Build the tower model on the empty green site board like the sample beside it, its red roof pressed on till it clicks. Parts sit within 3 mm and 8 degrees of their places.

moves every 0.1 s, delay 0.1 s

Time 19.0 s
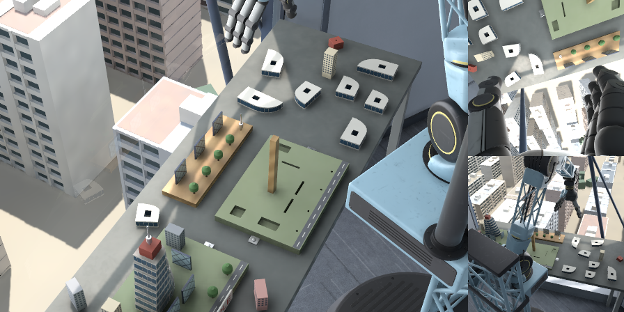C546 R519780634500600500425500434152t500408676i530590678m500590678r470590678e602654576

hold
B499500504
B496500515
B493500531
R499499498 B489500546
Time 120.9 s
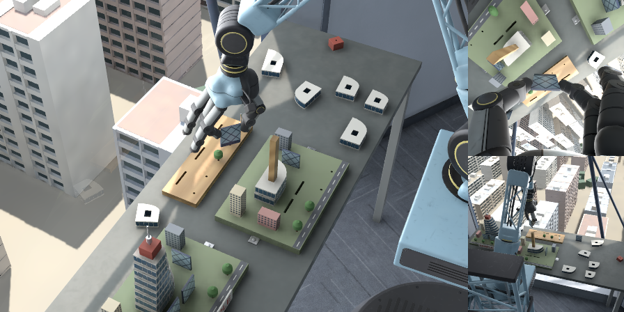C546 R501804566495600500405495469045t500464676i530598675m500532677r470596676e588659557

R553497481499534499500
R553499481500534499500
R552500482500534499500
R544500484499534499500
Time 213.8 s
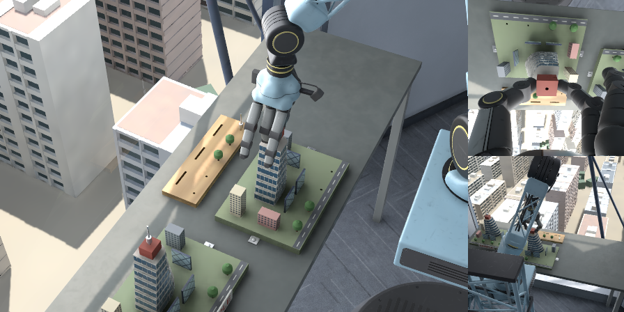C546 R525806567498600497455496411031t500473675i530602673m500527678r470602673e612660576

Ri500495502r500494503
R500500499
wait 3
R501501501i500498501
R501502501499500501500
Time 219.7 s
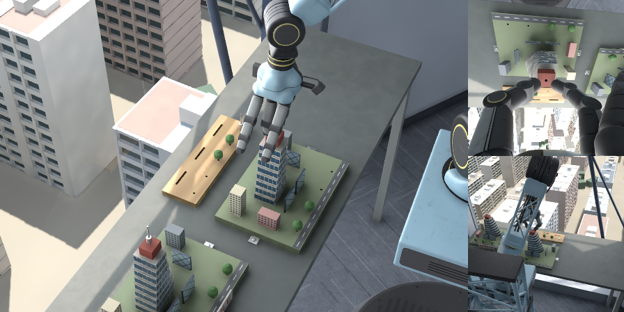C546 R525802567497600496455495411016t500479676i530621660m500519678r470625657e615658574

Rt500506500m500494500
Rt500506500m500494500
Rt500505500m500495500
Rt500505500m500494500
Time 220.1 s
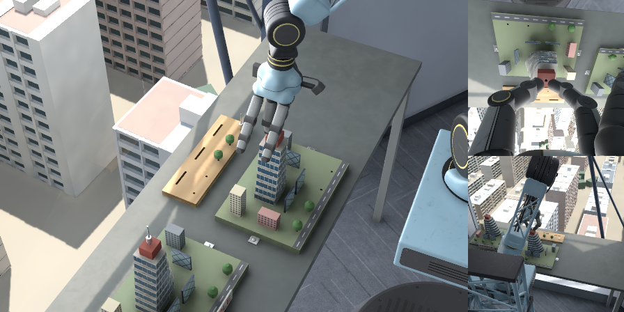C546 R525802567497600496455495411004t500485676i530621660m500513678r470625657e615658574

Rt500506500m500495500
Rt500508497i500502498m500488495r500498502
Rt500519491i500499501m500473485r500495504
Rt500514493i500490507m500478489r500493506
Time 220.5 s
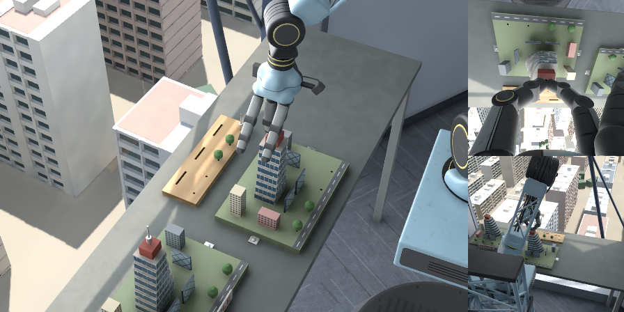C546 R525802567497600496455495411000t500490676i530621660m500508678r470624658e615658574

Rt500507497i500489508m500488495r500492506
Rt500501499i500492506m500496499r500492506
Ri500492505m500497499r500492506
R500501500t500501499i500497502r500492505
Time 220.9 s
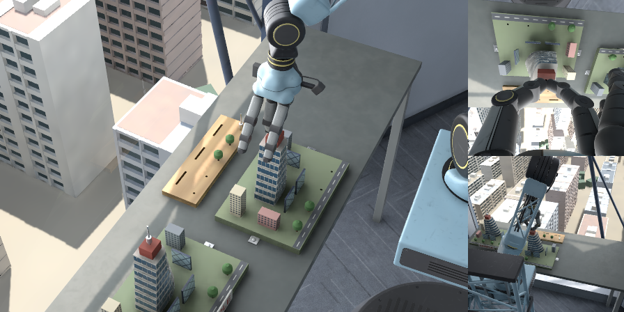C546 R525802567497600496455495411000t500489676i530611668m500508678r470614665e615658574

R500503500i500500499r500495503
R500506500i500501499r500498501
R500508500i500501499
R501509500i500501499r500502499
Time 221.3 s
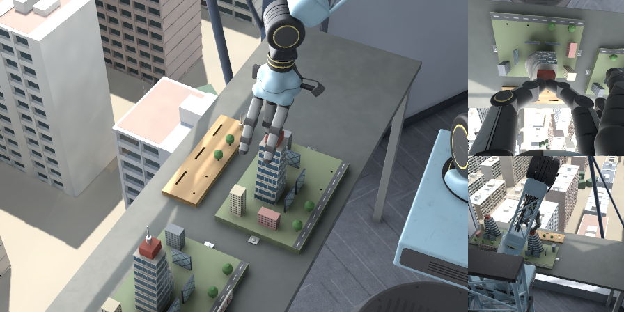C546 R525803568497600496455495411000t500489675i530608669m500508678r470608669e615659575

R500512500t500507497i500503498m500489495r500503498
R500515500500500500500t500518491i500502499m500472484r500501499
R500518499t500528484i500497502m500458471r500496502
R500521498t500528484i500492505m500457470r500492505
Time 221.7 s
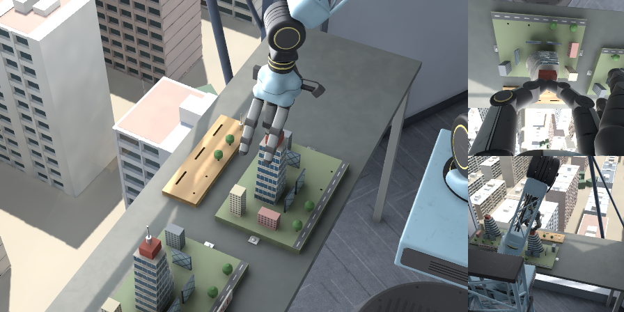C546 R525804568497600497455496411000t500491673i530611668m500508677r470610668e614659575

R499523498i500492505m500457471r500492505
R499523498t500527486i500492505r500492505
R498501500500500500500t500496503i500521485m500500502r500521485
Rt500497503m500499502
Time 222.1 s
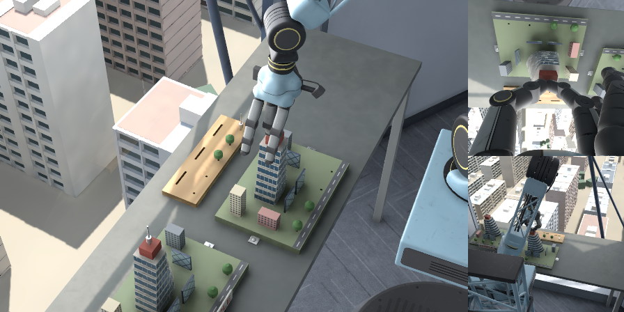C546 R525804568498600497455496411000t500491672i530602673m500507676r470601673e613659575

Rt500499503
hold
Rt500502501
R501504500t500508496i500499501m500482492r500498502
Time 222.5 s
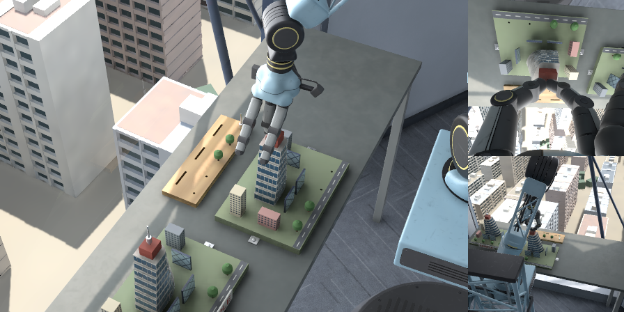C546 R525803568497600498455497411000t500489675i530625657m500509678r470624658e613659574

R501503501t500520490i500495504m500466480r500494505
R500502500t500528483i500491508m500455468r500493506
R500500499t500526483r500492506
R500499499i500492506m500458469r500492506
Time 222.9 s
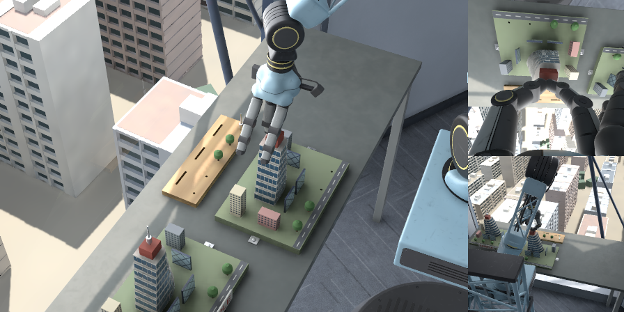C546 R525804568497600498455497411000t500491674i530619662m500507678r470619662e614659574

Rt500522486i500495503m500462473r500495504
R501501501t500504495i500502498m500484488r500502498
R501504500t500481501i500510492m500516499r500509492
R501507499499500500500t500474502i500512491m500530501r500511491
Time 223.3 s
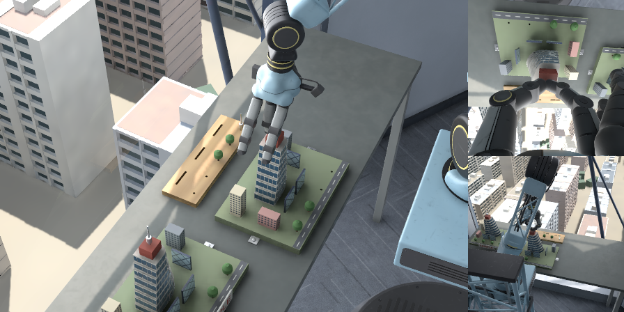C546 R525804568497600497455496411000t500489673i530615665m500507676r470614665e614659574

R500510498t500474503
R501512498t500480503m500521503
R500513497t500491501m500522506r500501499
R501512497m500525508
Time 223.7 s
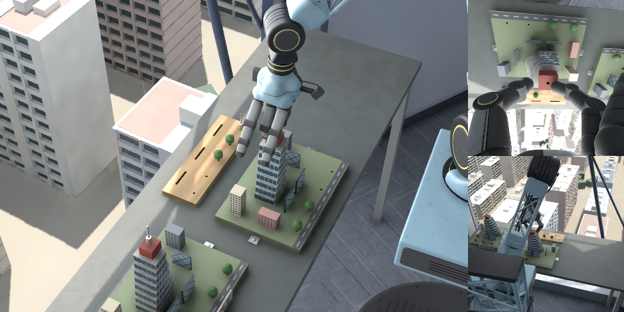C546 R525806568497600496455495411031t500464676i530623658m500518671r470625657e613659576

R501511498500500499500t500504500m500512509
Rt500508500m500509509
R501511498500500499500t500511500m500505508
Rt500512500m500509508
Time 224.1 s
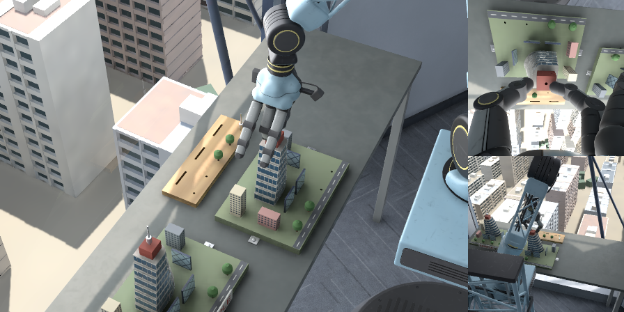C546 R525806567497600495455494411025t500467676i530623658m500515670r470625657e613660576

Rt500505500m500509509
Rt500499500
R502511501
hold
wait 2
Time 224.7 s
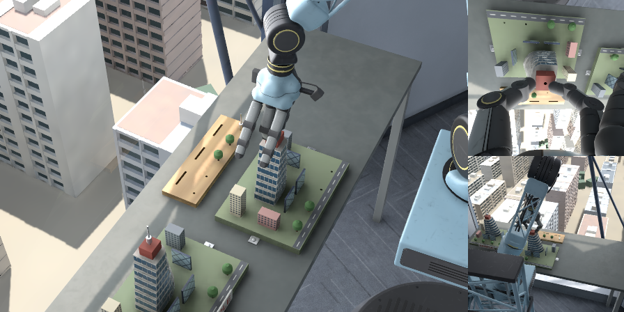C546 R525806567496600495455494411022t500469676i530623658m500514670r470625657e613660577

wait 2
R503511501
hold
Rt500504499i500501499m500510507r500499501
Rt500507498i500499501m500506506r500495504
Rt500509497i500494505m500502505r500493506
Ri500491507r500492506
Ri500491507r500492506
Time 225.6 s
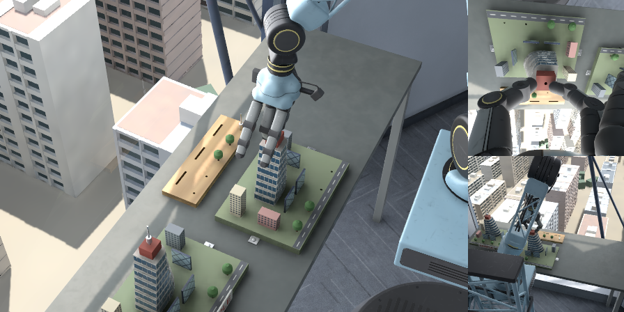C546 R525806567496600495455494411020t500472675i530620662m500515670r470620661e613660576

Ri500492506r500492506
R502511500t500503499i500492505m500506506r500492505
Ri500497502r500492505
hold
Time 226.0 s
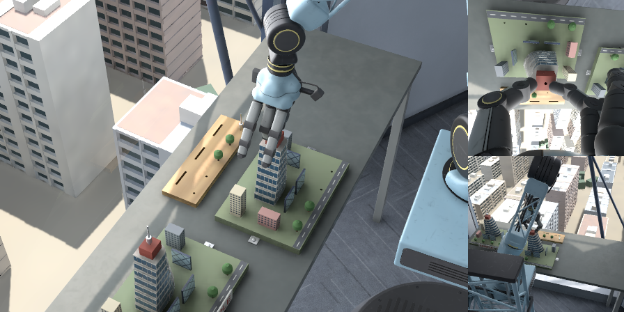C546 R525806567496600495455494411020t500472675i530609669m500515670r470609668e613660576

Rt500504499i500499500r500497502
Rm500506507r500497502
Rt500503499i500498501m500507507
Rt500502500i500498501m500508508r500501500
R502510500i500501499m500509508r500503498
R502508500t500501500i500503498m500510508r500505497
Ri500506496r500506496
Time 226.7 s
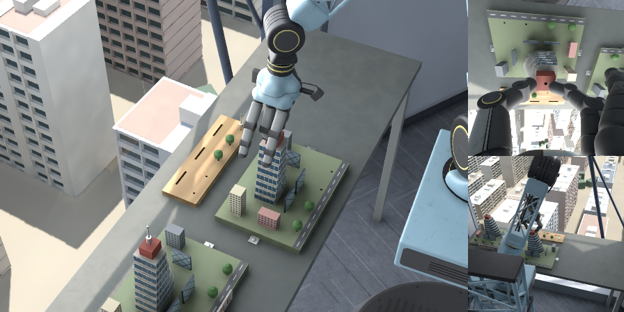C546 R525806567496600495455494411021t500471676i530606670m500515670r470606671e613660576

R502508500i500506496r500506496
R502508500i500506496r500506496
Rm500511507r500505497
R502508500t500501500i500504498r500504497
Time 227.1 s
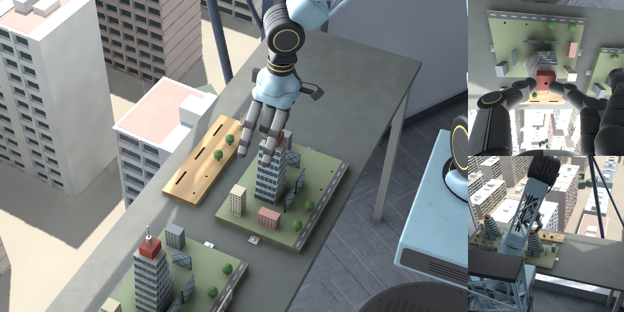C546 R525806567497600495455494411021t500471676i530613666m500515671r470613666e613660576

Ri500503498
Rr500502498
Rt500500499i500502498m500511507
Rt500497500i500508493m500514507r500504497
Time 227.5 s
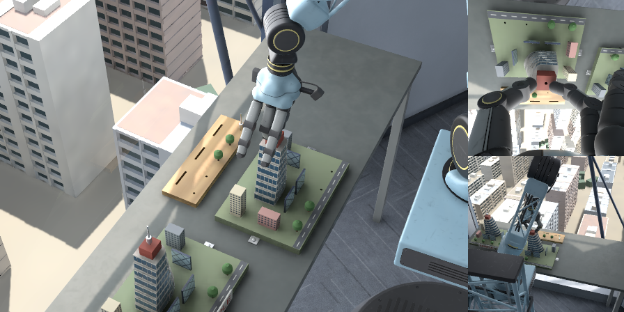C546 R525806567497600495455494411021t500471676i530615665m500515671r470617663e613660576

Rt500494500m500517507r500506495
Rt500493500m500518507r500507495
Ri500507494m500521508
Rt500497500m500525509
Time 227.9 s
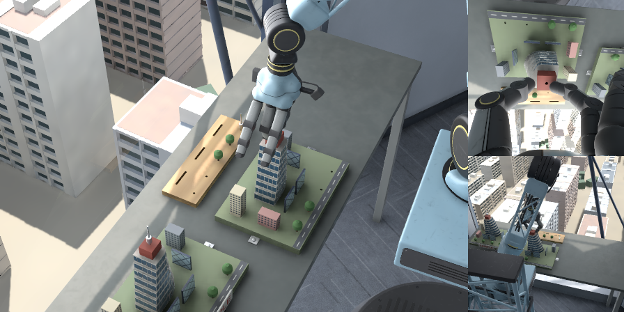C546 R525806568497600495455494411026t500467676i530619662m500517670r470622659e613660576

Rm500528510
Rm500532511
Rm500535511
Rm500538511
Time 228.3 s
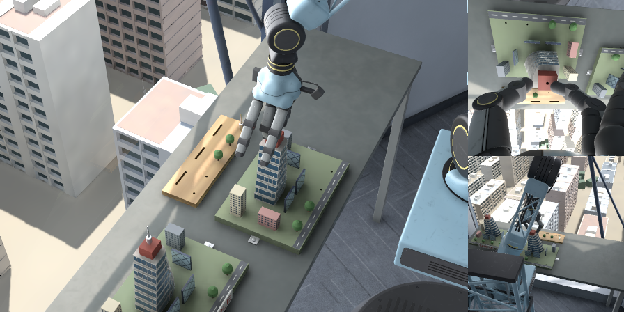C546 R525806568497600495455494411031t500464676i530624658m500518671r470624657e613660576

Rm500541510
Rm500543509
Rm500544509
Rt500498500m500547508
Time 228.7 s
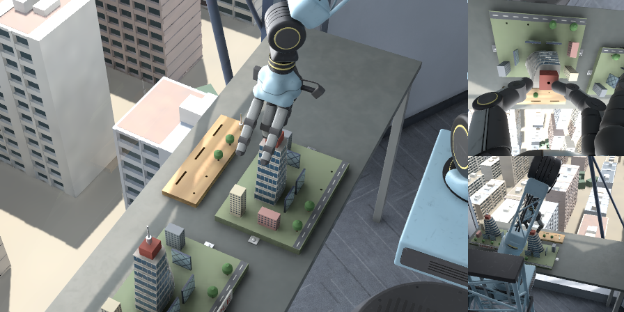C546 R525805569497600495455494411032t500464676i530624657m500520673r470624657e614660576

R500508495m500549507
R500507495m500550507
R499504495m500550505
R498500498m500505500
R500494500m500476498
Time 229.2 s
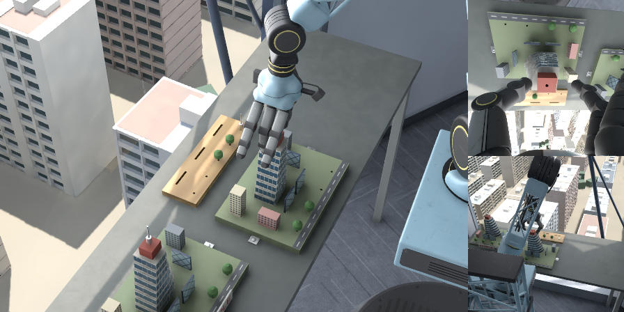C546 R525807567497600495455495411081t500463676i530624657m500567680r470624657e613660576

R501496501m500471499
Rm500481498
Rm500491499
hold
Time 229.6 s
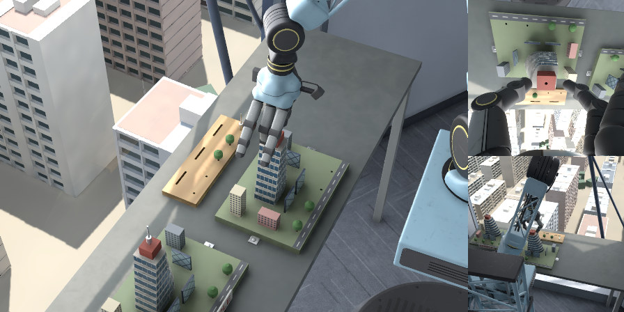C546 R525805567497600496455495411053t500463675i530624657m500539679r470624657e613659575

hold
R500502500
R500504499
R500508499
R499510500
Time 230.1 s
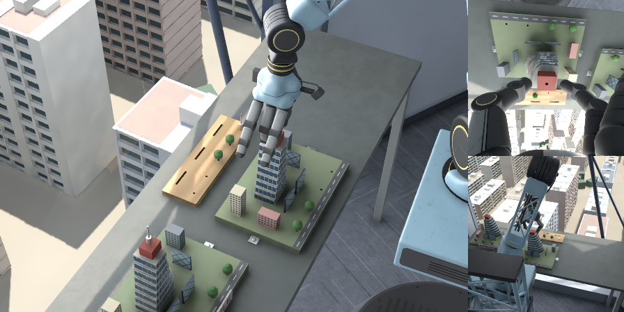C546 R525806567497600496455495411050t500463676i530624657m500536678r470624657e613659575

R499509500
R500506500
hold
hold
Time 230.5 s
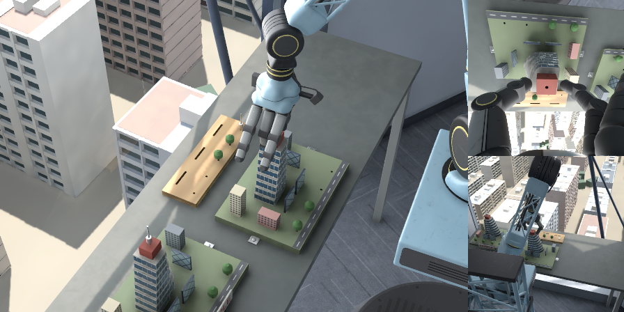C546 R525809567498600496455495411050t500463676i530624657m500536678r470624657e611661577

hold
Rt500503500m500497500
Rt500506500m500493500
Rt500509500m500490500
Rt500511500m500489500
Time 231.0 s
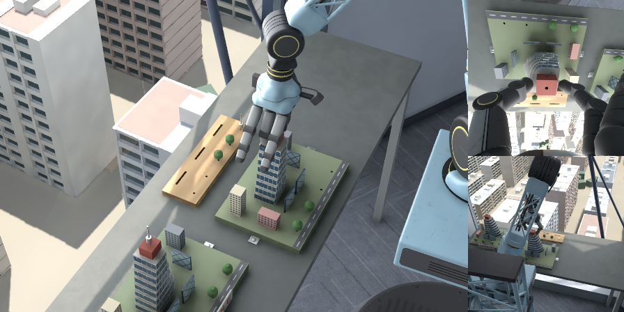C546 R525809567497600496455495411043t500466675i530624657m500532678r470624657e611661577

Rt500501500m500497499
Rt500502499i500498502m500494498r500496503
Rt500504498i500494505m500490496r500493506
Rt500506498i500490508r500492506
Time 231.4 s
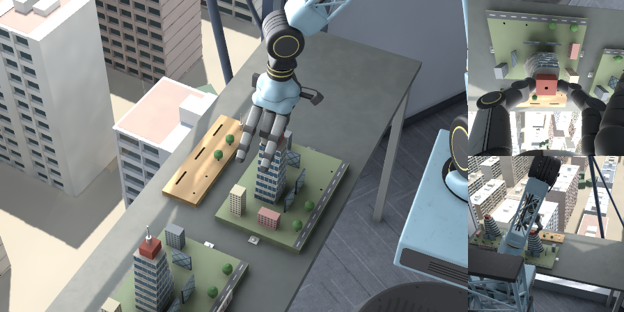C546 R525809567497600496455495411033t500471675i530624658m500527678r470622659e611661577

R500500501t500506499m500488497r500492506
Ri500492506m500489497r500492506
Ri500492505r500492505
Ri500492505r500492505
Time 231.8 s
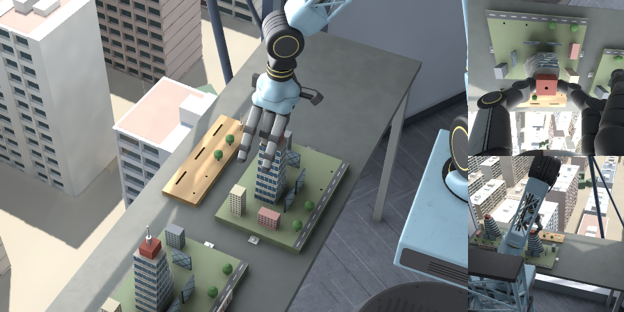C546 R525809567497600496455495411031t500472675i530612667m500527678r470611667e610661577

Ri500492505r500492505
Rt500503499i500492505m500491498r500492505
Rt500502499i500492504m500494498r500492504
Rt500501500i500497501m500495499r500496502
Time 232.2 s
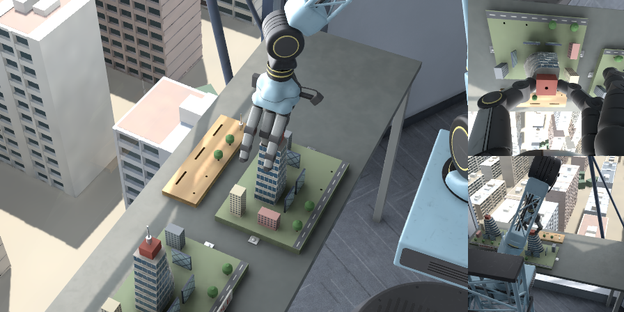C546 R525809567497600496455495411032t500472675i530603673m500527678r470603672e610661577

Ri500502499m500496499r500502499
R500498500t500501500i500507496m500496499r500507497
R500497500t500500499i500508495m500497499r500509495
R500497500t500500499i500508495r500508495
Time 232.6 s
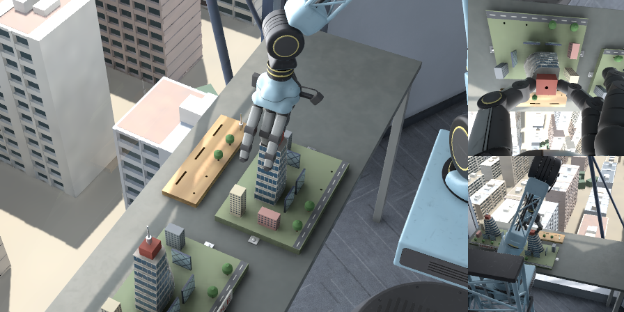C546 R525809567497600496455495411033t500471676i530605671m500527678r470605671e611661577

Rt500500499i500508495r500507495
Rt500500501i500507496m500498499r500506496
Ri500505497r500505497
Ri500503498m500498500r500504497
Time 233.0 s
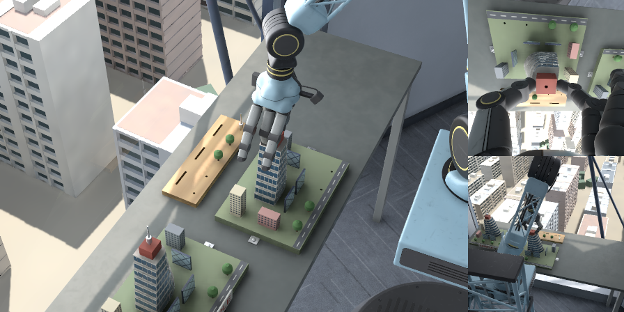C546 R525808567497600496455495411034t500470676i530615665m500528678r470614665e611660577

Ri500502498r500503498
Ri500502498
Ri500503498m500498500r500502498
Rt500497500i500505496m500502500r500504497
Rt500495500i500506495m500505500r500506495
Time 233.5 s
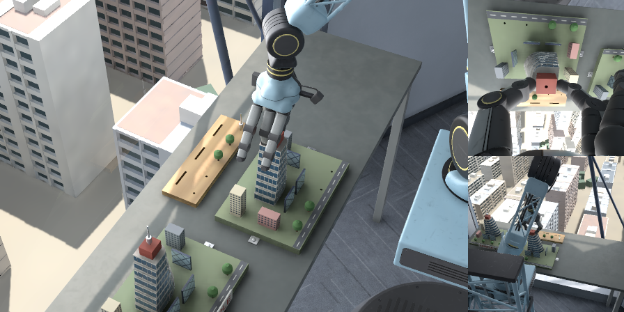C546 R525808567497600496455495411034t500470676i530619662m500528678r470617663e611660577

Rt500494500i500505496m500506500r500506495
hold
Rr500504497
hold
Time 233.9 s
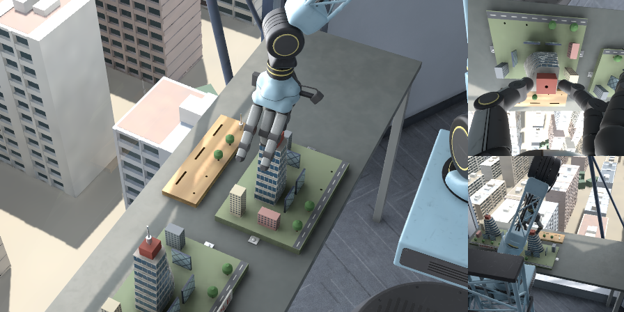C546 R525808567497600496455495411046t500465676i530624658m500533678r470622659e611660577

Rr500502498
hold
hold
R500494501
R499487502500501500500
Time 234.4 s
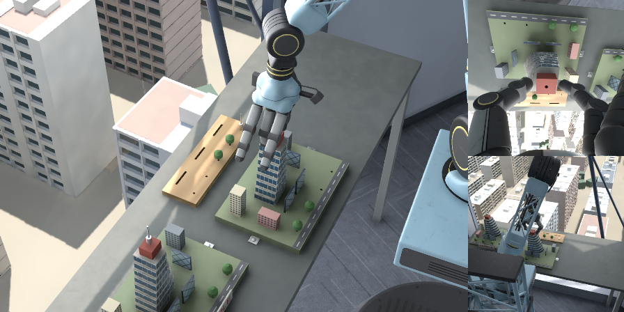C546 R525808567497600496455495411047t500464676i530625657m500534678r470625657e611660577

R497473510500504500500e515493492
R494463519500508500500t500502500m500498500e518492491
R489466533499513500500t500506500m500494500e513495496
R485480543499517500500e502503507
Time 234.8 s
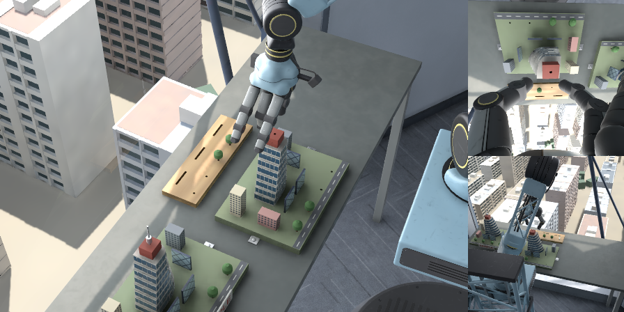C546 R523797573497600496448495415045t500465676i530625657m500533678r470625657e616658573

R483506549499520500500t500506500m500494500e489513523
R483529550500521501500t500506500m500494500e480521534
R483547550500520501500t500502499i500499501m500497499r500499501e472528539
R483555550500520501500t500502499i500497503m500497499r500497503e468532539
